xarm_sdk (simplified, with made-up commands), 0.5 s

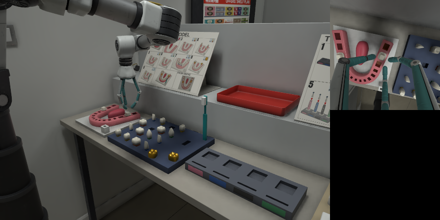R 533 -172 73, 4 6 -100, -67 -73 -7, 36, tips 0 -38 200, 15 9 200, -15 9 200. Base. Camera -445 -721 466, 88 32 -36, 33 -94 -3
arm.set_servo_cartesian([533.0, -171.7, 72.8, -176.0, 0.4, -42.5])
arm.set_gripper_position(174)
arm.move_thumb(0.0, -37.8, 199.8)
arm.move_index(15.0, 8.8, 199.6)
arm.move_middle(-15.3, 8.9, 199.8)
base.move(0.0, 0.0, 0.0)

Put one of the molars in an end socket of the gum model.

arm.set_servo_cartesian([501.3, -220.9, 87.2, -178.2, 1.6, -74.5])
arm.set_gripper_position(173)
arm.move_thumb(0.0, -37.9, 199.8)
arm.move_index(14.9, 8.6, 199.6)
arm.move_middle(-15.3, 8.7, 199.8)
base.move(0.0, 0.1, 0.0)
